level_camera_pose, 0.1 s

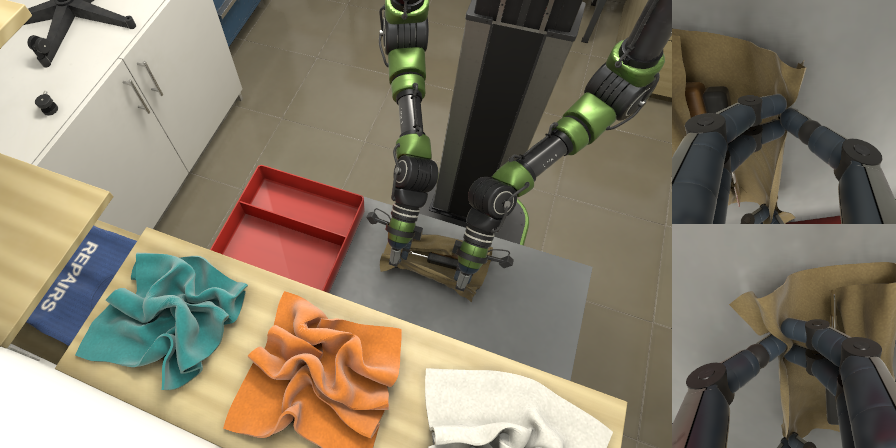R 67 1124 517, -4 99 -15, 38 16 91, 0, tips 0 -6 144, 12 6 145, -12 6 145. L 210 1121 452, -8 99 -14, -38 -16 -91, 0, tips 0 6 143, 12 -7 145, -12 -6 145. Base. Camera 1183, -7 88 48, 100 8 0
R517781379496599485538516591000t500500500i500500500m500500500 L552780363492599486462484409000t500500500i500500500m500500500 B500500500

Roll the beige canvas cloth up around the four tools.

R518779382494598480537521590000t500504499i500496499m500496498 L554778365490598482464480409000t500498499i500503499m500502499
